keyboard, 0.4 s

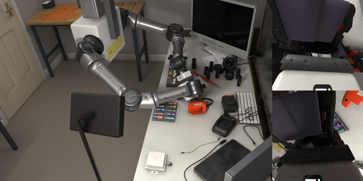R 146 928 1099, -32 71 63, 35 71 -61, 63. L 206 931 1132, 33 71 -62, -32 71 63, 82. Base. Camera 1091, -7 62 78, 99 12 0

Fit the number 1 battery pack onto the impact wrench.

R> x13 L> a13 r31 w24
